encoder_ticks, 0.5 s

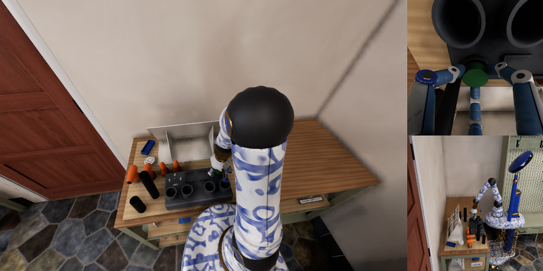R joints -21 15 -22 139 16 19 -74, 393 1 112, 14 0 -99, 51 86 7, 36, tips 0 -26 146, 23 13 146, -22 13 146. Torso joints 534. Base. Camera 19 138 779, 68 -11 -73, -16 -99 0
1811,2219,1798,3629,2232,2269,1208,36,0,-26,146,23,13,146,-22,13,146,534,0,0,2048

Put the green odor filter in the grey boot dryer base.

1831,2236,1817,3633,2253,2250,1187,21,0,-11,140,4,2,137,-5,3,138,534,0,0,2048
